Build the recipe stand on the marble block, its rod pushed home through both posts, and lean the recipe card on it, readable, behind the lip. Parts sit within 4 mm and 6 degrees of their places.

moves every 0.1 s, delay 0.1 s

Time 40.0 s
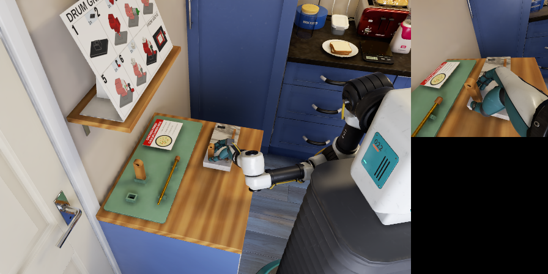C544 R507730466426565520524498597041t515519625i523575625m506575626r490541559l478540554e615706437

hold
Rr500500502l500500502
Rr500500502
Rl500500502
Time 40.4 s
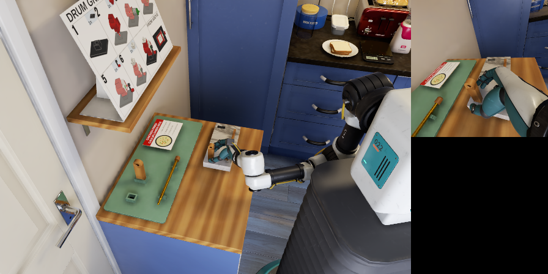C544 R507730466426564520524498597046t515516625i523577626m506577626r490541564l479539557e615706437

Rr500500502
R501497498r500499501l500500501
R505492497
R511484496
R517474495502498499500
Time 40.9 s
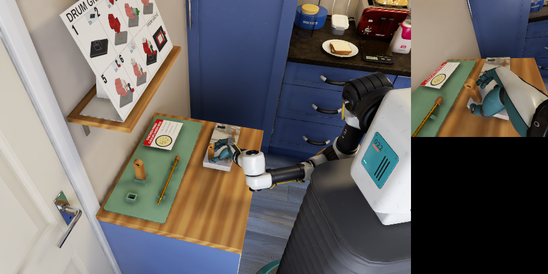C544 R508729465426564520524498597046t515516625i523577626m506577626r490540566l478539559e616706437

R515467495505493497500
R505466498510486493500
R495470500514480490500
R488474499516478489500
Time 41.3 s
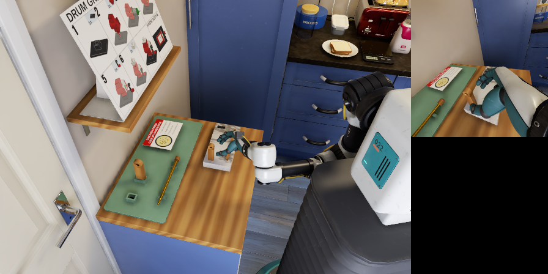C544 R513717464428567517513489599046t515516625i523577626m506577626r490540566l478539559e622705440

R485479496517478489500
R483483493517478490500
R481487490516478490500
R478490489516477490500
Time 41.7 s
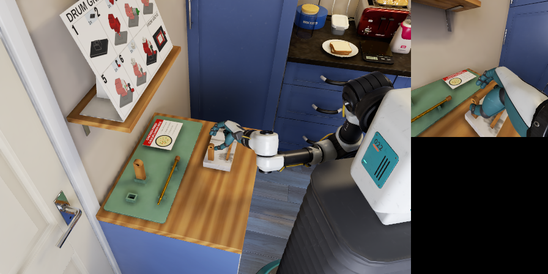C544 R508708463435575511477466591046t515516625i523577626m506577626r490540566l478539559e621702450

R475493489516477490500
R473496489516477490500
R471498488516477491500
R469499487517477491500
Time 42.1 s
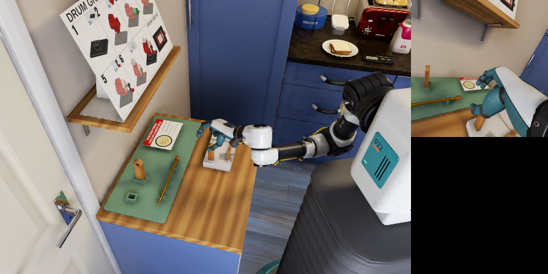C544 R498706458443582509443453567046t515516625i523577626m506577626r490540566l478539559e614701455

R468500486516476492500
R469499486516476493500
R470499487516476494500
R470499487516476495500
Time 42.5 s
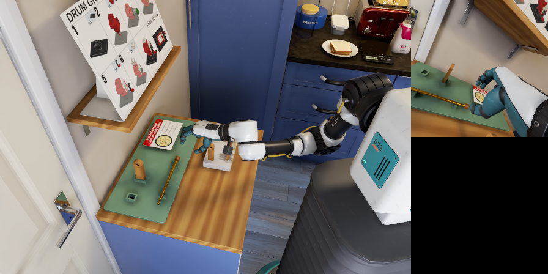C544 R484706453450586511419449530046t515516625i523577626m506577626r490540566l478539559e603701455

R471499487516476495500
R474499486517476495500
R476499486517475496500
R479500487517475497500
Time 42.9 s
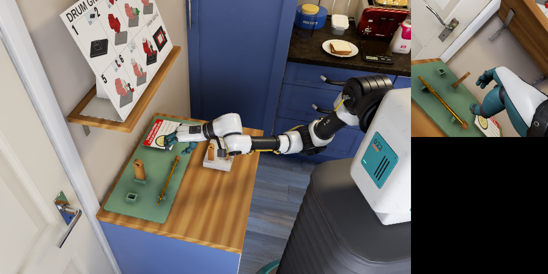C544 R472706448452587515412454487046t515516625i523577626m506577626r490540566l478539559e591700454

R480501488517475497500
R482503490517476497500
R483504492517476497500
R483505494518476498500
